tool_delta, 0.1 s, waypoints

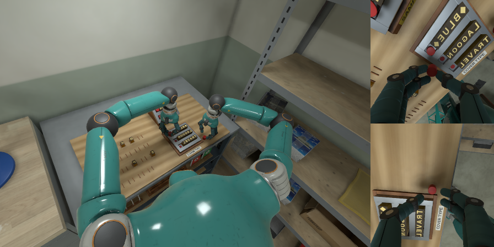R 215 741 594, 0 100 0, 72 0 -69, 31, tips 0 -25 145, 12 24 146, -12 23 146. L 17 719 557, 8 99 -10, 95 -11 -29, 10, tips 0 15 144, 12 -16 147, -12 -10 145. Base. Camera 1657, 10 75 66, 99 -14 0

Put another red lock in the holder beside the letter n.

R500500500500500500499t500500500i500500501m500500500 L504527508497499522490t500494498i500509497m500500500 B500500500
